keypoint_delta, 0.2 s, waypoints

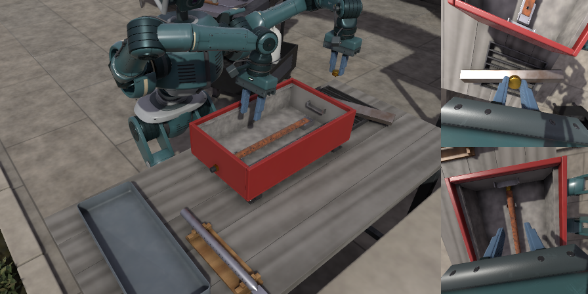R 77 607 918, -13 98 -12, -68 0 74, 42. L 385 608 1174, 0 100 0, -71 -1 71, 24. Base. Camera 799, -1 62 78, 100 2 0

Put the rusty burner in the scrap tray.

R516505506497500501504500507 L500500500517500482482500516 B500500500
